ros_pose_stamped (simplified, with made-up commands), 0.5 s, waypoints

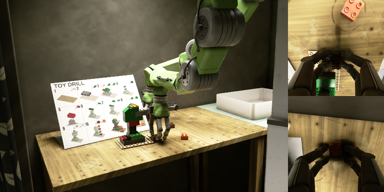R 631 -230 17, 12 -3 -99, -30 -96 -1, 41, tips 19 -29 146, 18 29 147, -18 29 146, -18 -28 147. L 402 12 26, 3 6 -100, -87 49 0, 23, tips 18 20 147, 18 -20 147, -18 -21 147, -18 20 147. Base. Camera -233 901 427, 61 -77 -20, -79 -62 -4
right_pose: {position: {x: 0.6309, y: -0.2299, z: 0.0175}, orientation: {x: 0.987, y: -0.150, z: 0.059, w: 0.005}}
right_gripper: {position: 0.0414}
right_thumb: {thumb_x: 0.0185, thumb_y: -0.0288, thumb_z: 0.1464}
right_index: {index_x: 0.0184, index_y: 0.0286, index_z: 0.1468}
right_middle: {middle_x: -0.0184, middle_y: 0.0287, middle_z: 0.1464}
right_ring: {ring_x: -0.0184, ring_y: -0.0281, ring_z: 0.1465}
left_pose: {position: {x: 0.4018, y: 0.0117, z: 0.0260}, orientation: {x: -0.503, y: 0.864, z: 0.020, w: 0.030}}
left_gripper: {position: 0.0234}
left_thumb: {thumb_x: 0.0183, thumb_y: 0.0198, thumb_z: 0.1465}
left_index: {index_x: 0.0184, index_y: -0.0196, index_z: 0.1465}
left_middle: {middle_x: -0.0184, middle_y: -0.0208, middle_z: 0.1468}
left_ring: {ring_x: -0.0184, ring_y: 0.0205, ring_z: 0.1466}
base: {forward: 0.0000, left: 0.0000, turn_left: 0.000}

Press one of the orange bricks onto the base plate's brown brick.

right_pose: {position: {x: 0.6309, y: -0.2300, z: 0.0167}, orientation: {x: 0.987, y: -0.150, z: 0.060, w: 0.004}}
right_gripper: {position: 0.0125}
right_thumb: {thumb_x: 0.0185, thumb_y: -0.0136, thumb_z: 0.1439}
right_index: {index_x: 0.0184, index_y: 0.0089, index_z: 0.1425}
right_middle: {middle_x: -0.0184, middle_y: 0.0112, middle_z: 0.1427}
right_ring: {ring_x: -0.0184, ring_y: -0.0091, ring_z: 0.1427}
left_pose: {position: {x: 0.4017, y: 0.0122, z: 0.0274}, orientation: {x: -0.503, y: 0.864, z: 0.020, w: 0.030}}
left_gripper: {position: 0.0579}
left_thumb: {thumb_x: 0.0183, thumb_y: 0.0372, thumb_z: 0.1466}
left_index: {index_x: 0.0184, index_y: -0.0369, index_z: 0.1465}
left_middle: {middle_x: -0.0184, middle_y: -0.0185, middle_z: 0.1413}
left_ring: {ring_x: -0.0184, ring_y: 0.0182, ring_z: 0.1405}
base: {forward: 0.0001, left: 0.0001, turn_left: 0.000}
